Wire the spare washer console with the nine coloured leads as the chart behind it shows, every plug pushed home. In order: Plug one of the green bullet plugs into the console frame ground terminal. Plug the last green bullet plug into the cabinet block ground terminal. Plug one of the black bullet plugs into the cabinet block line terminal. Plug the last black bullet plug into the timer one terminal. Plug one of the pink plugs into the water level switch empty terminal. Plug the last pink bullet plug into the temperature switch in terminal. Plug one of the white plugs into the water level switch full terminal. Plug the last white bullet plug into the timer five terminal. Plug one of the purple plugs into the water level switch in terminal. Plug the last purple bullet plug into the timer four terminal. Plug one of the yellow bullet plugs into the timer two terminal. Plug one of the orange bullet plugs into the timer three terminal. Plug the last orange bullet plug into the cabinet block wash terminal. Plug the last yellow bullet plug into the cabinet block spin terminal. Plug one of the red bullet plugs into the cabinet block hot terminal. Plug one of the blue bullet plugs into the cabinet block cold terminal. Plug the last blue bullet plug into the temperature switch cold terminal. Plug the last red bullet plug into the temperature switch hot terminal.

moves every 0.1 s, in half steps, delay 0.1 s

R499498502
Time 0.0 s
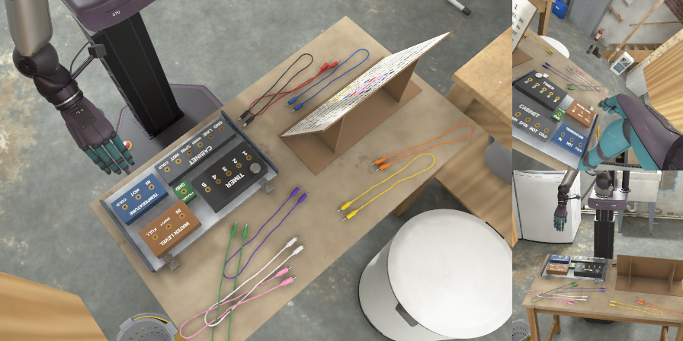C567 R410718362500600500564500423096t515488623i521606624m504606625r487607622l472604602e405591424

Rm500498500
Ri498500500m500481499r500489501l500498501
Ri496500500m500456485r500458494l502476507
Ri495500500m502445462r502437467l506446496
Rm502459456r503450448l507439468
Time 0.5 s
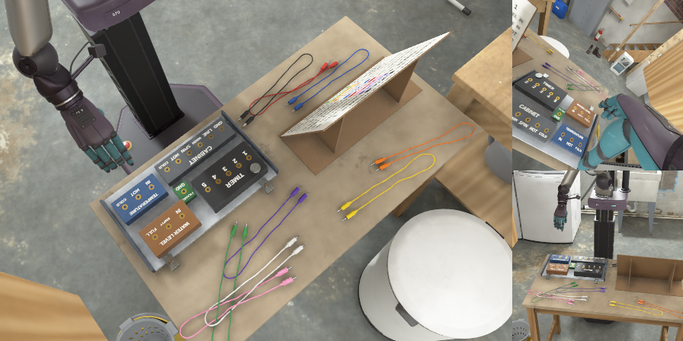C567 R410718362500600500564500423086t515488623i518605624m504572617r487577620l473589608e405591424

Ri498500500m502483469r502477457l505462455
Rl501489465
Rm500499494l500500486
Rt500501500i500499500m500500496r500501495l500501494
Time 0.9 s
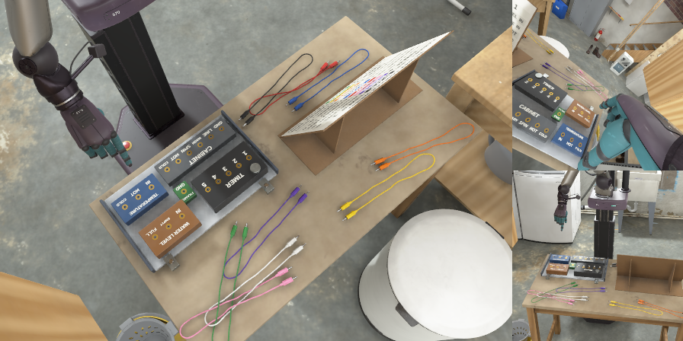C567 R410718362500600500564500423072t515488623i515605624m506544578r490539571l478538564e405591424

R505500503500506503500t500512501i500489501
R517500507501514508500t500514501i500488501
R526502509504524515500t500515501i500485501
R531502512505530521500t500513500i500486500
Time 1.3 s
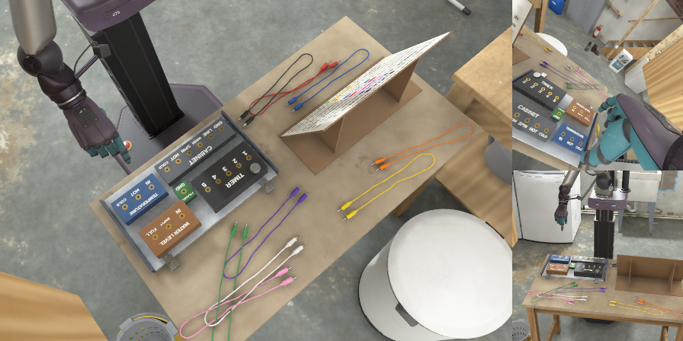C567 R411718362497600501560502420054t515500624i516594625m506544575r490540566l478539560e405591425

R522506511505536521500t500513500i500487500
R506510512503540520500t500513500i500488500
R490514510500542517500t500511500i500488500
R481514509500542514500t500509500i500488500
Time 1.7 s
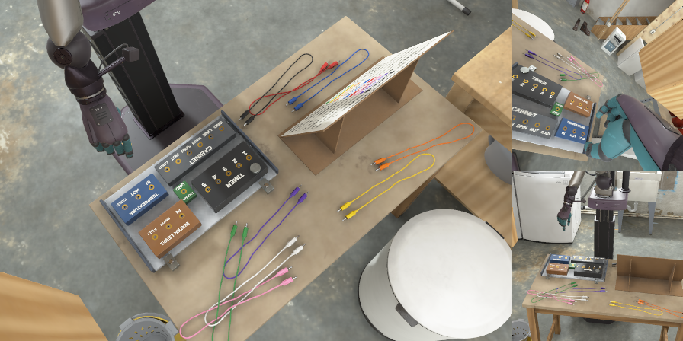C567 R414719364487599505542510410030t515516624i516577625m506544575r490540566l478539560e410590429

R477514508498542513500t500509500i500490500
R475512507497544510500t500509500i500495500
R475512507493544510500t500503500i499497500
R472512505490542507500t500504500
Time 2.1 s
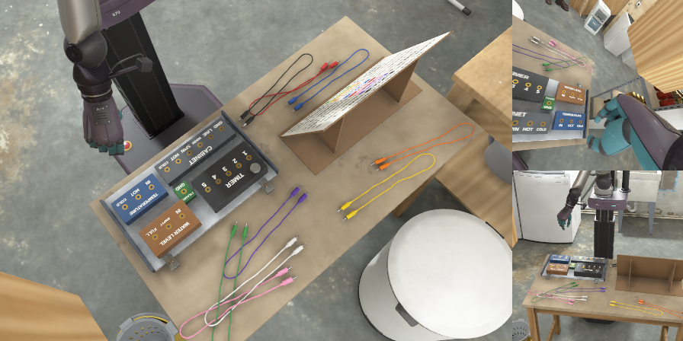C567 R410722365481598509517512402014t515526625i516566625m506544575r490540566l478539560e421591431

R470512503484540506500t501509498i501489498m500500499r500500499l501500499
R466510503481540506500t500501500i500498500r500500499
R470508503482530504500t500499500i500501500m500499500r501500500
R480502503488518503500t499497501m500500501r500500501
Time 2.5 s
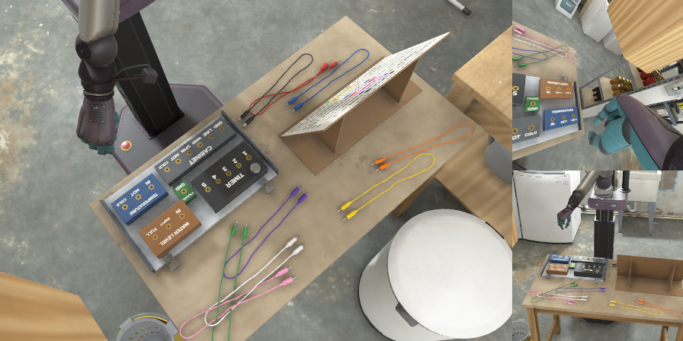C567 R405724366480598505493504400007t516531624i516561625m506544574r490540566l479539559e441600434

hold
R494500501
hold
hold
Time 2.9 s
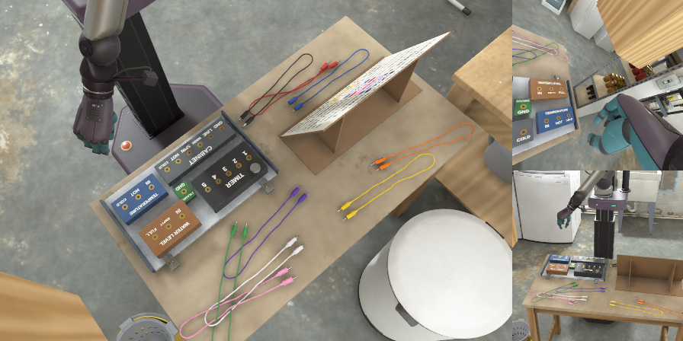C567 R404724366479598502488500401010t515529625i515564625m506544575r490540566l479539559e449605436

B501500500
B506501500
B516502500
B528503500
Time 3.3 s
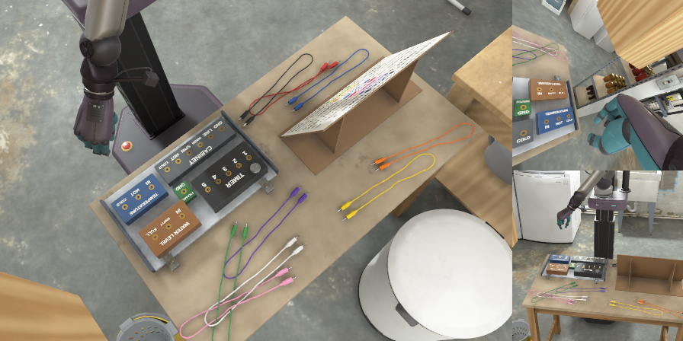C567 R404724365479598502488500401010t515529625i515564625m506544575r490540566l479539559e450605435

B538504499
B546504499
B553505499
B558506500
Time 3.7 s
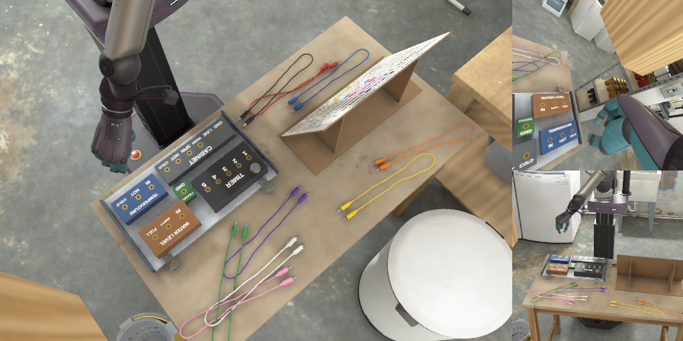C567 R417724352479598502488500401010t515529625i515564625m506544575r490540566l479539559e460605424

B561506500
B562506500
B561506499
B558506499
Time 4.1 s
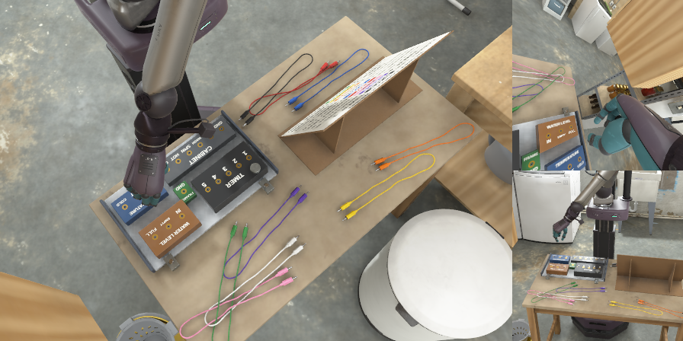C567 R436724333479598502487500401010t515529625i515564625m506544575r490540566l479539559e479605406

B554506499
B547505500
B539504500
B529503500
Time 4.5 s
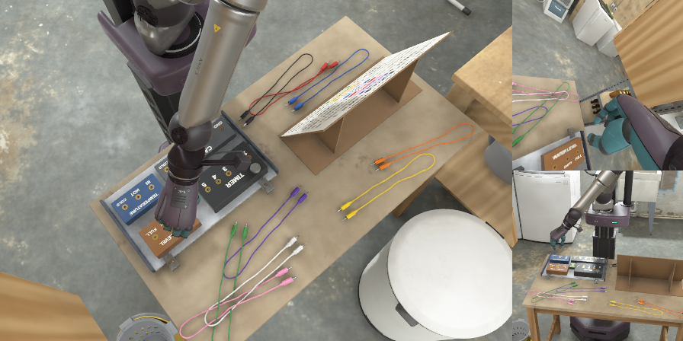C567 R452725317479598503487500401010t515529625i515564625m506544575r490540566l479539559e496605389

B519502499
hold
hold
hold
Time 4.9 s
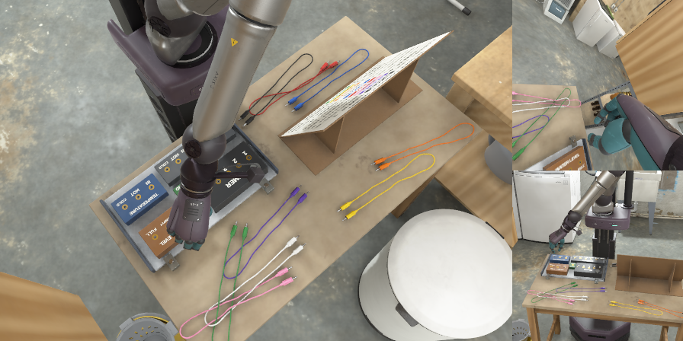C567 R457724313479598503487500401010t515529625i515564625m506544575r490540566l479539559e502605383

hold
hold
hold
hold
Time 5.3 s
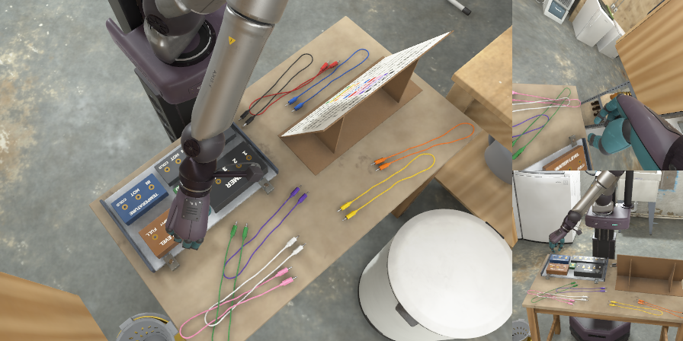C567 R456724313479598503487500401010t515529625i515564625m506544575r490540566l479539559e502605383

hold
R478500507506510499500
R460500511511522498500
R445500515516534499500
R440500519518540498500
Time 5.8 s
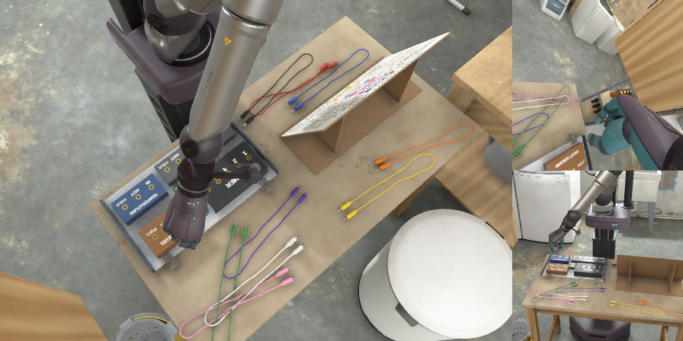C567 R454725314479598506482502402010t515529625i515564625m506544575r490540566l479539559e499603381

R443502521518542498500
R446506521518544498500
R455516522518544498500
R464524523518546498500
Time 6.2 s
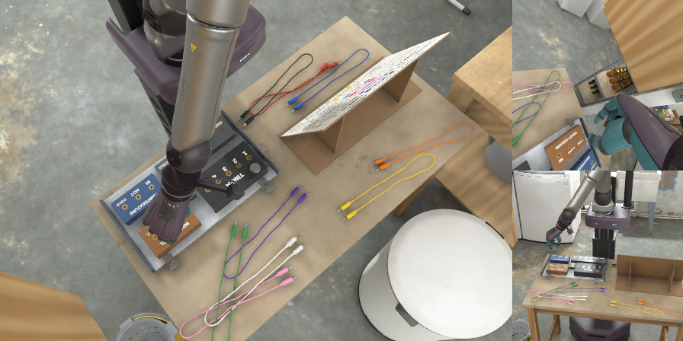C567 R445725318484596521460512409010t515529625i515564625m506544575r490540566l479539559e485597375

R478532524516546499500
R492538521514546498500
R507540517513546499500
R517540514513546499500
